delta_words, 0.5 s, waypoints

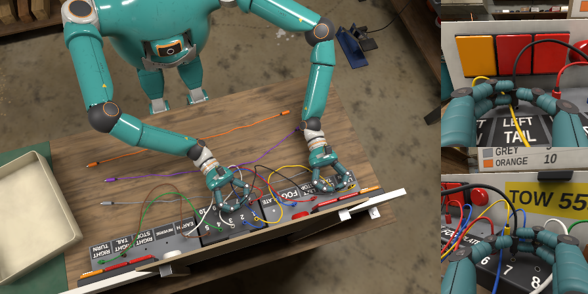R 79 1032 190, 61 2 -79, -79 -12 -61, 5, tips 0 -11 128, 12 10 129, -12 10 130. L 372 1034 241, 24 -3 -97, -97 8 -25, 4, tips 0 11 129, 12 -9 130, -12 -11 130. Base. Camera 1110, 1 94 35, 100 -1 0

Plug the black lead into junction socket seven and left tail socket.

R down 14 tipaway 0 close 5t500517488i500486492m500485491 L left 2 down 8 near 4 tipaway 0 close 4t500482486i500515491m500516490 B500500500
